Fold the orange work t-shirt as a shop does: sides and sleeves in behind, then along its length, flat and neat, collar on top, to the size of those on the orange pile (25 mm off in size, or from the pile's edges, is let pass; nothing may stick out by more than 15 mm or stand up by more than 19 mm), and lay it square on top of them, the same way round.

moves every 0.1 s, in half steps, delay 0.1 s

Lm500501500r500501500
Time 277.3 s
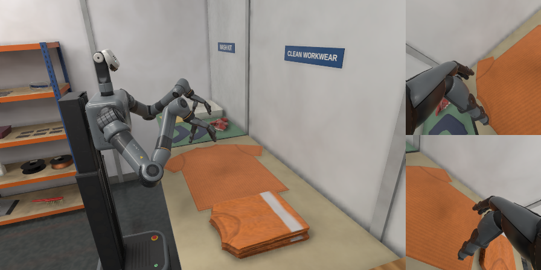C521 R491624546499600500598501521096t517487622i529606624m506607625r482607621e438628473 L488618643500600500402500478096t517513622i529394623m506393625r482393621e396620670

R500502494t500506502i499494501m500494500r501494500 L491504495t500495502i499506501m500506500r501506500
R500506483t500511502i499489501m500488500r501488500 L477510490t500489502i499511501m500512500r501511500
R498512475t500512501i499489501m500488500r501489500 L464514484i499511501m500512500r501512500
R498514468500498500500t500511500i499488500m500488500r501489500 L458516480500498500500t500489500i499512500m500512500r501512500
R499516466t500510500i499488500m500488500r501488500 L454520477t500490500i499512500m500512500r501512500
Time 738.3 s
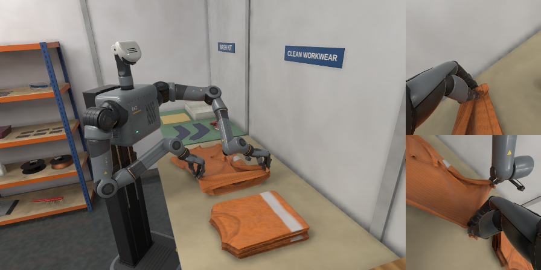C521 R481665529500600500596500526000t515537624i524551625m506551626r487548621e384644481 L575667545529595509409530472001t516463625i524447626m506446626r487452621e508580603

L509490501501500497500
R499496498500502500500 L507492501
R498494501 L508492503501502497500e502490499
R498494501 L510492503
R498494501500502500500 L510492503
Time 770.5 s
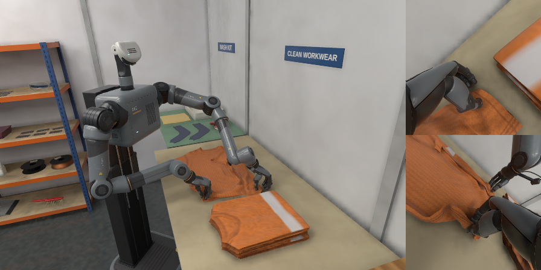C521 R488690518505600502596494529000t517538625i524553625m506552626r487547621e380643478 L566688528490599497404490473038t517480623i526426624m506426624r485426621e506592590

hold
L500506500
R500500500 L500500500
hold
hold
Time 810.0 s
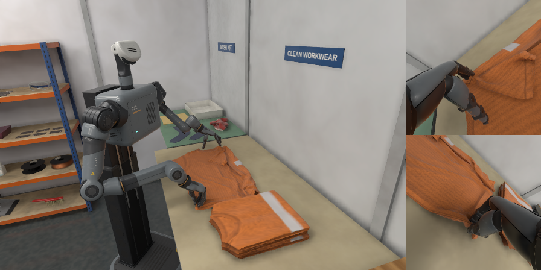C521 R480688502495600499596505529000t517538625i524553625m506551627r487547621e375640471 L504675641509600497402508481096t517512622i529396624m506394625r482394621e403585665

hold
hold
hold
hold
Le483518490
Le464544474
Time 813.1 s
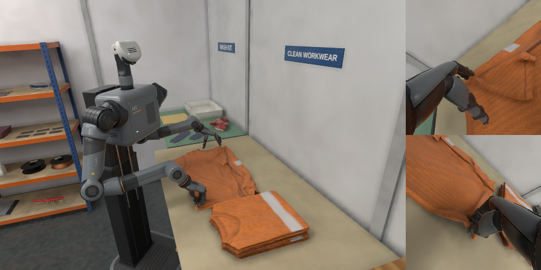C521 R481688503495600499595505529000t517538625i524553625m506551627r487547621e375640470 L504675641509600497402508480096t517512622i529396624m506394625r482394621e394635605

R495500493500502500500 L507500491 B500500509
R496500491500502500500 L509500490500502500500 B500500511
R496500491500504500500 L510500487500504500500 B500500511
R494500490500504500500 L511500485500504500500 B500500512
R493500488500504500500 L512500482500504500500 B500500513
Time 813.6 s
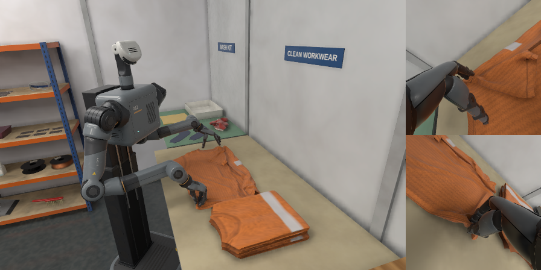C521 R481688504495600499595505530000t517538625i524553625m506551627r487547621e376639470 L503675643509600497403508479096t517512622i529396624m506394625r482394621e393635605

R491500484500506500500 L514500481500506500500 B500500515
R490500485500506500500 L516500481500506500500 B500500516
R489500483500506500500 L518500480500506500500 B500500517
R490500480500506500500 L519500477500506500500 B500500518
R489500478500506500500 L520500475500506500500 B500500519
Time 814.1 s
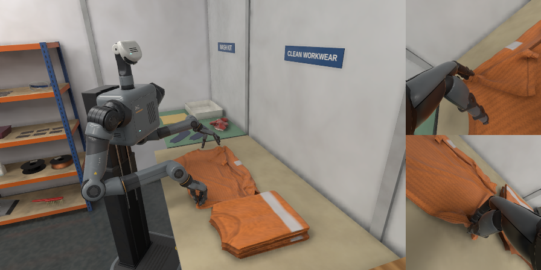C521 R481688505495600499595505531000t517538625i524553625m506551627r487547621e377638468 L502675644509600497403508478096t517512622i529396624m506394625r482394621e393637605

R489500478500506500500 L524498473499506498500 B500500520
R487500477500508500500 L525498471499508498500e517508493 B500500521
R487500477500508500500 L523500471500508500500 B500500521
R486500476500508500500 L524500469500508500500 B500500521
R485500474500508500500 L526500468500508500500 B500500522
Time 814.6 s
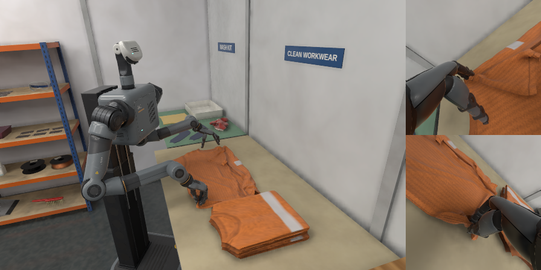C521 R482688505495600499595505532000t517538625i524553625m506551627r487547621e379637466 L501675645509600497403509477096t517512622i529396624m506394625r482394621e393639604

R485500474500508500500 L528500467500510500500 B500500523
R485502474498510501500 L528500467500510500500 B500500524
R485502474498510501500 L528498467500508500500 B500500524
R484500472500508500500 L529498465500508500500 B500500524
R484500470500510500500 L529500465500510500500 B500500525
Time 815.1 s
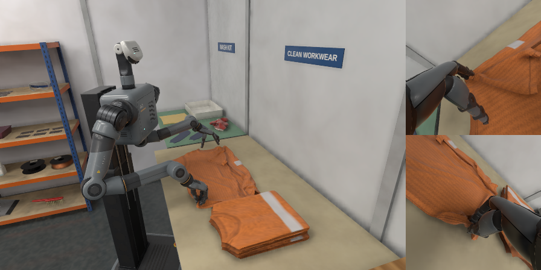C521 R482688506495600499595505532000t517538625i524553625m506551627r487547621e380634464 L501675645509600497403508477096t517512622i529396624m506394625r482394621e393641604

R484500470500510500500 L530500462500510500500 B500500525
R484500472500510500500 L529500465500510500500 B500500525
R484500470500510500500 L531500464500510500500 B500500524
R484502470500510500500 L531500464500510500500 B500500524
R484502470500510500500 L532500461499510498500 B500500524
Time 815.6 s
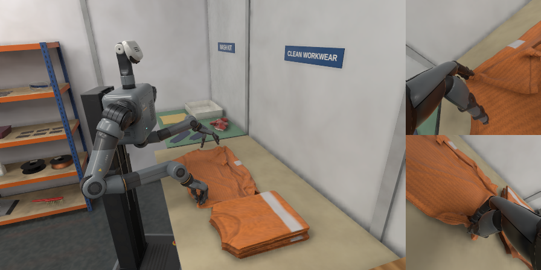C521 R482688506495600499595505532000t517538625i524553625m506551627r487547621e381631462 L500675645509600498403508477096t517512622i529396624m506394625r482394621e393642604

R484500470500510500500 L530498462499510498500 B500500525
R484500470500510500500 L529498465500510500500 B500500524
R484500472498508501500 L529500465500510500500 B500500523
R484500472498508501500 L531500464500510500500 B500500523
R484500472500510500500 L531500464500508500500 B500500523
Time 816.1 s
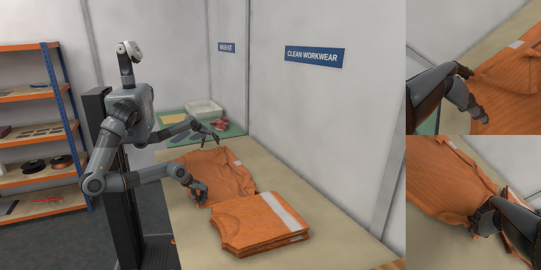C521 R482688506495600498594505533000t517538625i524553625m506551627r487547621e383626461 L501675645509600497403508477096t517512622i529396624m506394625r482394621e394643604

R484500472500510500500 L528500467500508500500 B500500522
R484500472500510500500 L527500465500510500500 B500500521
R484502472500508500500 L528498467500510500500 B500500520
R485502474500508500500 L526500468500508500500 B500500519
R486500476500508500500 L525500471500508500500 B500500518
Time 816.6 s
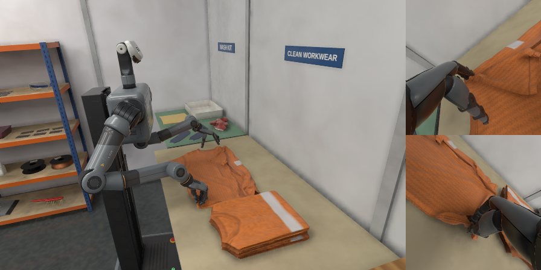C521 R482688505495600499595505532000t517538625i524553625m506551627r487547621e383622460 L501675645509600498403508478096t517512622i529396624m506394625r482394621e394644604

R488500477500508500500 L523500471499508498500 B500500518
R487500479500508500500 L523498471499508498500 B500500517
R487500479500506500500 L522500474500506500500 B500500516
R489500478500506500500 L520500475500506500500 B500500514
R490502480500506500500 L520500475500506500500 B500500513
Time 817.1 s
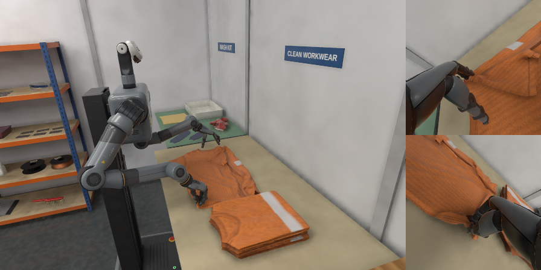C521 R482688505495600499595505532000t517538625i524553625m506551627r487547621e383620460 L502675644509600498403509478096t517512622i529396624m506394625r482394621e395644604

R491500482500506500500 L519498477500506500500 B500500512
R491500484498506501500 L516500481500506500500 B500500511
R490500487498506501500 L515500483500504500500 B500500509
R490500487500504500500 L513500484500504500500e512500493 B500500508
R493500488500504500500 L513500484500504500500 B500500507
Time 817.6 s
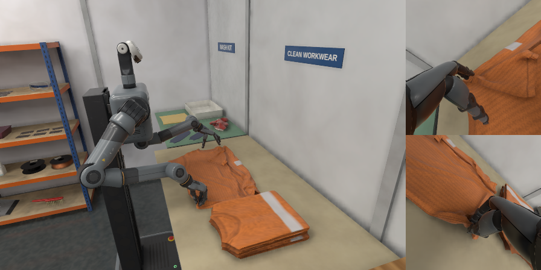C521 R481688504495600499595505530000t517538625i524553625m506551627r487547621e383616460 L503675643509600498403508479096t517512622i529396624m506394625r482394621e396645604

R496500489 L510500487500504500500 B500500506
R496500491500502500500 L509500490 B500500504
R495500493500502500500 L507500491500502500500
R496500495500502500500 L506498493 B500500501
R499500496 L502498495500502500500
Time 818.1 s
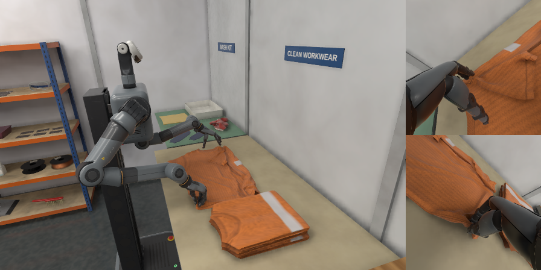C521 R481688503495600499595505529000t517538625i524553625m506551627r487547621e382615460 L504675642509600497402508480096t517512622i529396624m506394625r482394621e397645603

R499500496 L503500497
R499500498500502500500
L502500499
hold
hold
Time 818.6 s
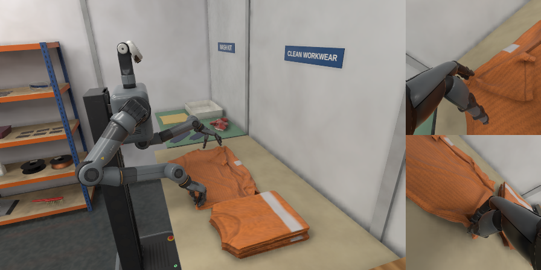C521 R480688503495600499596505528000t517538625i524553625m506551627r487547621e382615460 L504675641509600497402508481096t517512622i529396624m506394625r482394621e397645603

L493504503501500502500i500499500m500501500r500501500e490500508
L483508507e481502516
L480514510501498504500e474502526
L478520509501498504500e470500533
L480526508501498504500e469498536
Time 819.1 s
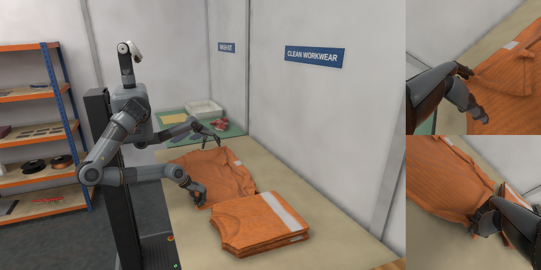C521 R480688502495600499596505528000t517538625i524553625m506551627r487547621e382615460 L501677642507600498402507480096t517512622i529396624m506395625r482395621e393645607

L483530507501498504500e472498537
L487530505501498504500e478498537
L491532504501500504500e482496535
L494528502501500504500e490496528
L496522501e495496519
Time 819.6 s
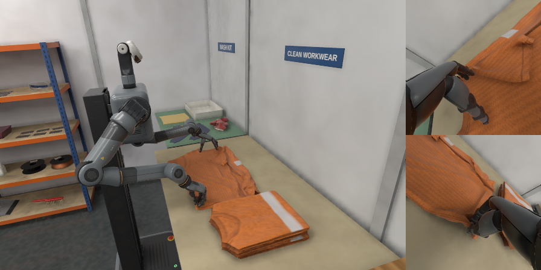C521 R480688502495600499596505528000t517538625i524553625m506551627r487547621e382615460 L497685644504600500402504479096t517512622i529396624m506395625r482395621e386644616

L498512501501498502500e498498512
Le500500504
hold
hold
L500500500
hold
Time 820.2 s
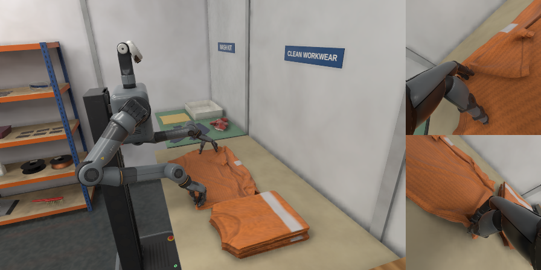C521 R480688503495600499596505528000t517538625i524553625m506551627r487547621e382615460 L497688644502600501402502478096t517512622i529396624m506395625r482395621e386644619

L501500502
hold
L501500502
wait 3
L500502500
L500504500e495498515
L500504500e493496525
L498504501e493496520
L500504500
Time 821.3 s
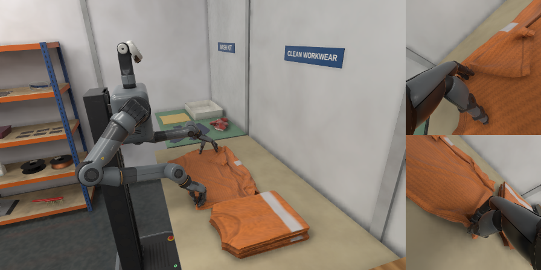C521 R480688502495600499596505528000t517538625i524553625m506551627r487547621e382615460 L497689645502600501402502478096t517512622i529396624m506395625r482395621e385643623

L500506500
hold
L499504498
L500504500
L500504500
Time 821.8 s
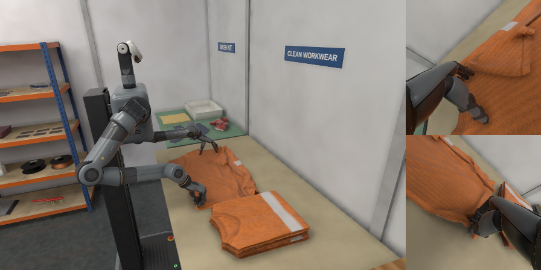C521 R480688502495600499596505528000t517538625i524553625m506551627r487547621e382615460 L497690645502600501402502478096t517512622i529396624m506395625r482395621e385643623

L500504500t500499500
L500500500
hold
hold
hold
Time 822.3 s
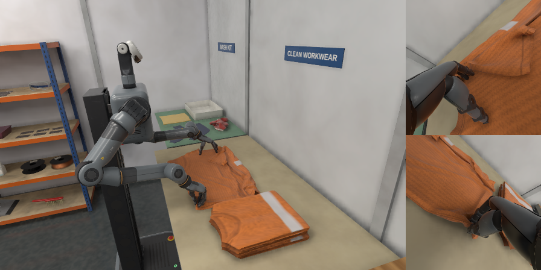C521 R480688503495600499596505528000t517538625i524553625m506551627r487547621e382615460 L497690645502600501402502478096t517511622i529396624m506395625r482395621e385643623

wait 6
Lt500499500
hold
Lt500498500
hold
L500502500m500501500
Lt501498500
L499502503t501497500
L499502507
L497502510t500498501
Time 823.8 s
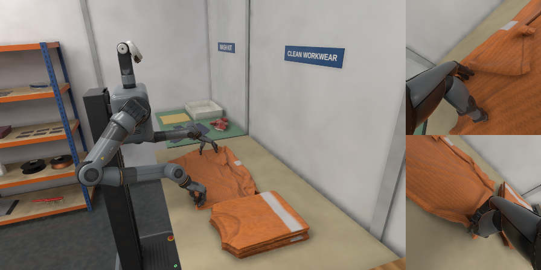C521 R480688502495600499596505528000t517538625i524553625m506551627r487547621e382615460 L497690645502600501402502478095t518507622i529396624m506395624r482395621e385643623

L496502512t500498501
L497502514
L498502516t499499500
L496502517
L496502517
